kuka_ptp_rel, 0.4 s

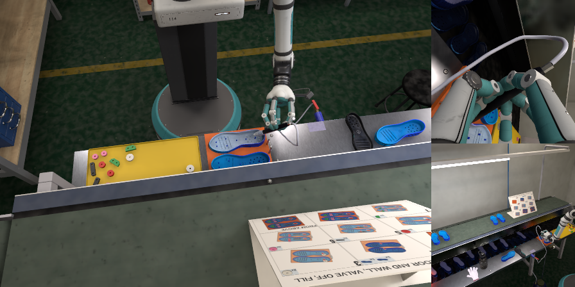R joints -48 55 112 67 -67 58, 591 270 162, 93 -24 -29, -14 -94 31, 16, tips 0 -10 139, 11 -10 141, 9 16 143, -7 18 143, -11 -9 141. Torso joints 764. Base. Camera 1037 -17 1035, -43 6 -90, 15 99 0

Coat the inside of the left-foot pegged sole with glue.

PTP_REL {A1 2.34, A2 0.79, A3 -2.18, A4 -1.92, A5 0.99, A6 -0.81}
GRIP(0.7)
SET_little({little_x 0.6, little_y -1.0, little_z 0.2})
